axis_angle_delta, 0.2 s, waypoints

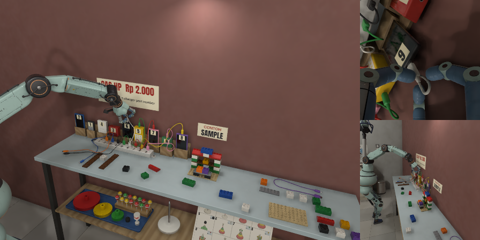R 574 -516 196, 60 -12 -79, 78 -15 61, 19, tips 0 -16 133, 17 8 133, -16 8 133. Base. Camera -843 -1049 829, 91 13 -39, 16 -99 4

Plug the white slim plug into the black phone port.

position: 0.2 -0.5 0.1; rotation: 0.16 0.99 0.01 0.2; gripper: 1.1; thumb: 0.0 0.4 0.0; index: -0.6 -0.1 -0.1; middle: 0.5 -0.1 0.0
base: 0.0 0.0 0.0
